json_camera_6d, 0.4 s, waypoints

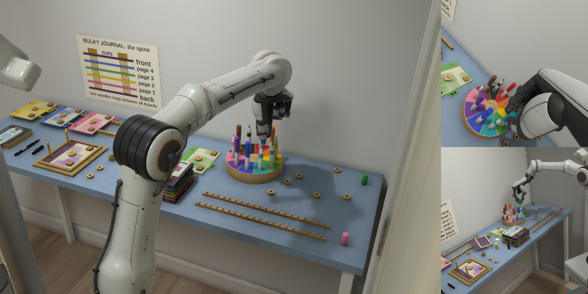R 128 -42 1303, 3 84 54, 17 -54 82, 4, tips 21 54 176, 34 79 178, 8 79 178, -15 60 79, -31 59 72. Base. Camera 811, 0 -86 -52
{"arm": {"position": [0.128, -0.042, 1.303], "rotation": [-0.986, -0.066, 0.155, 0.166, -0.541, 0.824], "gripper": 0.004, "thumb": [0.021, 0.054, 0.176], "index": [0.034, 0.079, 0.178], "middle": [0.008, 0.079, 0.178], "ring": [-0.015, 0.060, 0.079], "little": [-0.031, 0.059, 0.072]}, "base": [0.000, 0.000, 0.000]}

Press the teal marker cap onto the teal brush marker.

{"arm": {"position": [0.123, -0.041, 1.305], "rotation": [-0.987, -0.075, 0.145, 0.163, -0.541, 0.825], "gripper": 0.000, "thumb": [0.021, 0.064, 0.173], "index": [0.033, 0.072, 0.176], "middle": [0.008, 0.074, 0.176], "ring": [-0.015, 0.060, 0.079], "little": [-0.031, 0.059, 0.072]}, "base": [0.000, 0.000, 0.000]}
